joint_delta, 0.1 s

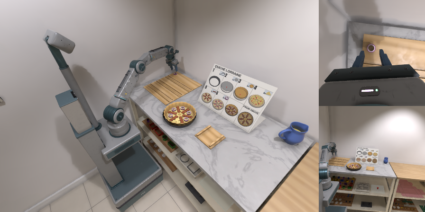R joints -21 52 -16 45 13 67 -1, 774 186 67, 28 5 -96, 18 -98 0, 44. Torso joints 377. Base. Camera -109 -882 820, 40 64 -65, 80 -60 -10

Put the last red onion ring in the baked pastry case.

R500503500495501496503500 B500500500
